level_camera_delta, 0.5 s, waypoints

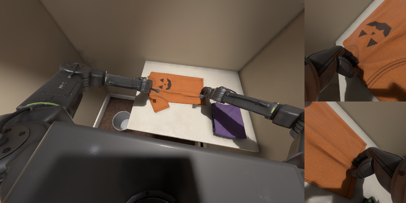R 354 627 362, 0 100 0, 17 0 99, 13, tips 13 28 104, 17 53 105, 4 55 105, -11 53 102, -24 55 92. L -17 627 420, 0 100 0, -17 0 -99, 12, tips 13 -28 103, 17 -52 105, 4 -54 104, -11 -52 102, -23 -54 92. Base. Camera 640, 0 89 45, 100 0 0

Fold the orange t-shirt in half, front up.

R500504500499500500516t500489500i500506501m500504501r500504500l501504499 L500503500500500500517t499510501i501492501m500495501r500494500l500494499 B500500500
